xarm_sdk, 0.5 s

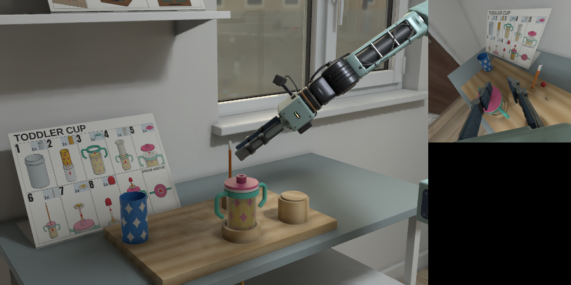R 518 244 1034, 50 61 -62, 77 -63 0, 44. Camera -408 983 1362, 79 -55 -25, -58 -82 -2
arm.set_servo_cartesian([518.1, 243.9, 1033.5, 179.7, -51.8, 50.9])
arm.set_gripper_position(271)

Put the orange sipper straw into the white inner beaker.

arm.set_servo_cartesian([589.6, 185.3, 1027.2, 179.6, -51.2, 32.7])
